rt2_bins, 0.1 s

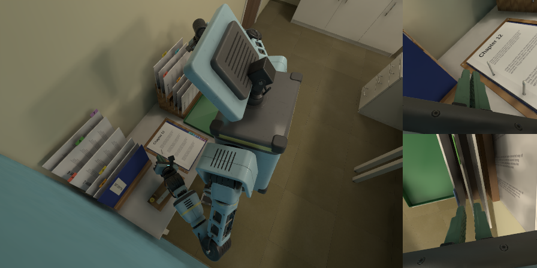R 409 -389 300, 3 0 -100, 99 -10 3, 14. L 372 194 119, 74 -51 -44, -67 -48 -57, 4. Base. Camera 61 497 1126, 14 -46 -87, -92 -39 6

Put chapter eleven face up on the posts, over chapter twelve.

0 129 133 120 128 128 129 223 128 128 128 128 128 128 239 128 128 128
